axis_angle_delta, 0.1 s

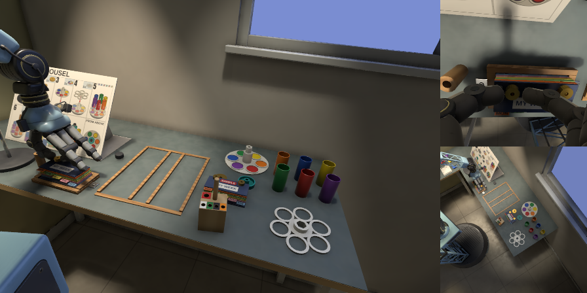R 645 232 853, -2 -8 -100, -23 -97 9, 23, tips 0 -25 158, 30 117 164, 0 22 160, -30 118 163. Camera 55 -239 1268, 88 -4 -48, 1 -100 9

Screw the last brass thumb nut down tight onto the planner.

position: 0.1 0.0 0.1; rotation: -0.04 -0.01 1.00 23.0; gripper: 2.4; thumb: 0.0 0.0 0.0; index: 0.0 0.6 -0.5; middle: 0.0 0.0 0.0; ring: 0.0 0.6 -0.5
